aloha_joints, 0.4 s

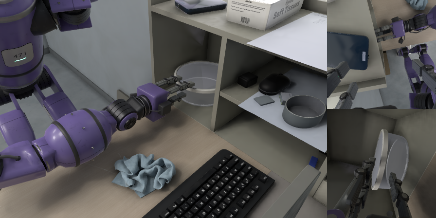R joints 93 26 -76 99 -107 6 -104, 430 370 68, -7 99 -14, 1 -14 -99, 40. L joints 76 135 -13 113 136 -102 28, 386 347 379, 0 0 -100, 0 -100 0, 128. Torso joints 281. Camera 931 -132 545, -60 51 -62, 66 75 -2
[1.327, 2.363, -0.234, 1.979, 2.376, -1.777, 0.497, 1.00, 1.624, 0.457, -1.331, 1.727, -1.875, 0.103, -1.810, 0.31, 0.281]

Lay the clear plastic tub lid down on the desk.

[1.327, 2.362, -0.235, 1.978, 2.376, -1.776, 0.497, 1.00, 1.601, 0.442, -1.305, 1.722, -1.900, 0.127, -1.806, 0.00, 0.281]
